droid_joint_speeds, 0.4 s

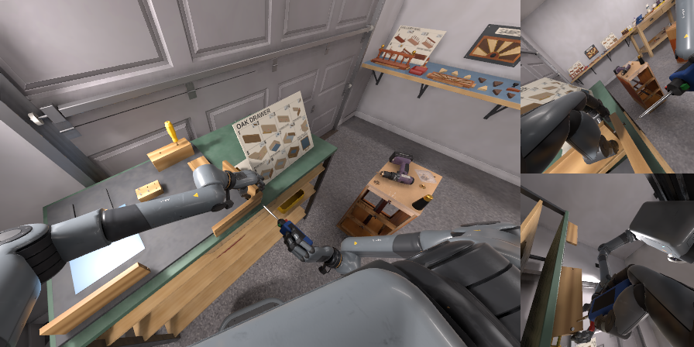R joints 0 68 -67 89 -147 -85 125, 313 -207 43, 93 36 8, -34 74 58, 36, tips 17 20 123, 26 71 125, 6 75 125, -14 68 121. L joints 60 36 -82 102 55 -28 15, 504 -132 77, 5 -21 -98, -29 93 -22, 37, tips 16 -23 123, 26 -74 124, 6 -79 124, -15 -77 121. Torso joints 722. Base. Camera 125 -26 634, 62 -22 -75, -33 -94 0

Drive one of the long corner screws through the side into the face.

[0.00, 0.00, 0.00, 0.01, 0.00, 0.00, 0.00, 0.77, 0.000, 0.000, 0.000, 0.000, 0.000, 0.000, 0.000, 0.000, 0.000, 0.000, 0.000, 0.000, 0.02, -0.01, 0.00, -0.01, 0.02, 0.00, -0.01, 0.61, 0.002, 0.002, 0.000, -0.002, 0.019, 0.002, 0.000, 0.011, 0.002, 0.001, 0.011, 0.001, 0.000, 0.000, 0.000, 0.000]
